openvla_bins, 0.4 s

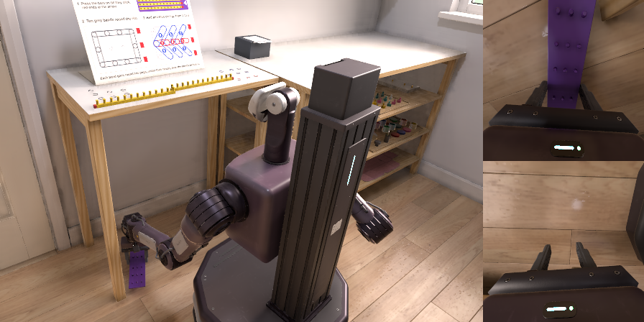R 337 361 1587, -7 86 51, -71 32 -63, 50. L -443 421 1539, -6 86 51, -97 6 -23, 63. Base. Camera 1216, 7 -86 -51

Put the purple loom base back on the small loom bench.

129 107 116 128 128 128 115 129 107 116 128 128 128 124 128 128 128
